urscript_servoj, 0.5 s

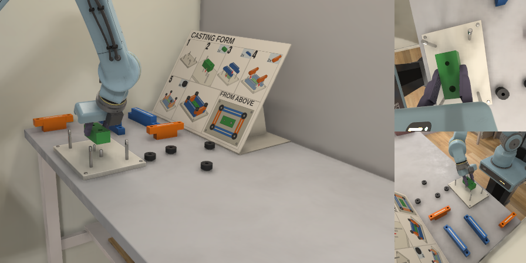R joints 30 36 32 125 23 35 49, 468 65 75, 0 55 -83, 100 0 0, 34. Torso joints 500. Camera 87 -837 390, 57 76 -31, 81 -59 4
servoj([0.5321, 0.6208, 0.5554, 2.1792, 0.4094, 0.6051, 0.8511])
rq_move(135)
set_torso([0.500])

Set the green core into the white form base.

servoj([0.5287, 0.6532, 0.5515, 2.1841, 0.4246, 0.5655, 0.8417])
rq_move(167)
